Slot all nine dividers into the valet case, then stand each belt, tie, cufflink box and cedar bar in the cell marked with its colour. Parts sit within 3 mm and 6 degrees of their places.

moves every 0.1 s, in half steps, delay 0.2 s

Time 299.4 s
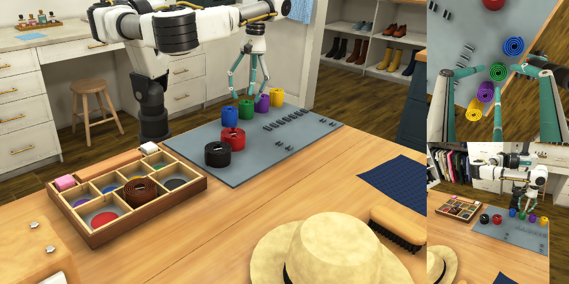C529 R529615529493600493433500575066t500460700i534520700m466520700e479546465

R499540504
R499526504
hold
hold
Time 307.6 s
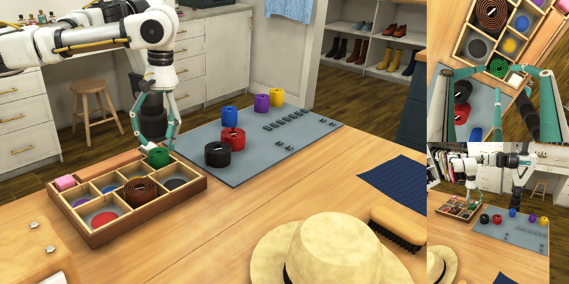C529 R468612451494600495433500575067t500461700i534520699m465520700e385552448

R585494598500492500500
R582496599500492500500
R582498599501492498500
R583498597501492498500
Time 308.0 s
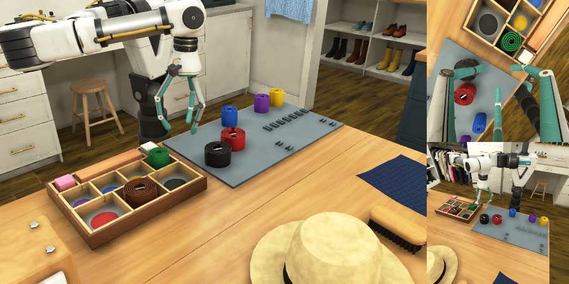C529 R482610467493600494430500572066t500461700i534520699m466520699e404548444

R583498597501494498500
R583498597500494500500e619486513
R582498599500492500500e622484522
R583496597500492500500e616482529
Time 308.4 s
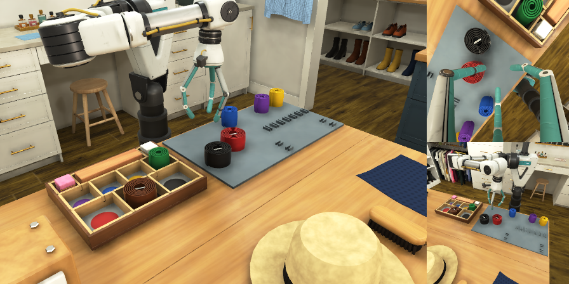C529 R497610484493600493427500568066t500461700i534520699m466520699e427546443

R582498599501492498500
R582498599501494498500
R582498599498492499500
R583498597498492499500
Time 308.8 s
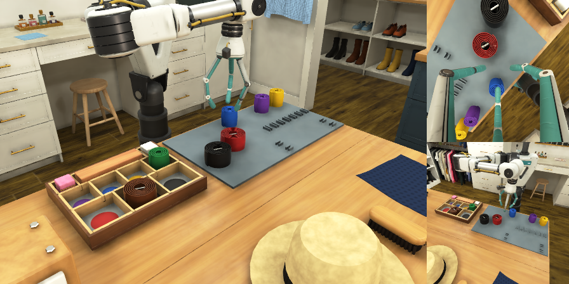C529 R512609502493600493424499565066t500461700i534520699m466520699e450542449

R583498597498492499500
R583498597501494498500
R582498599501494498500
R582498599501492498500
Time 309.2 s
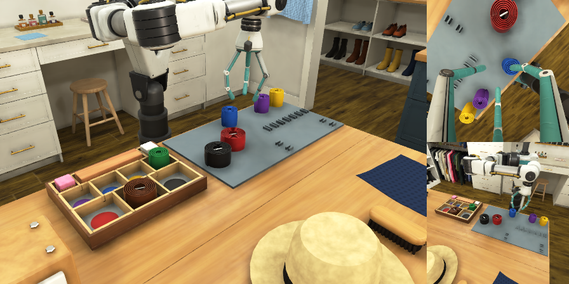C529 R527609519493599492421500561066t500461700i534520699m466520699e471541460

R582498599500492497500
R583500597500492497500
R580504595498494499500
R577508589498494499500
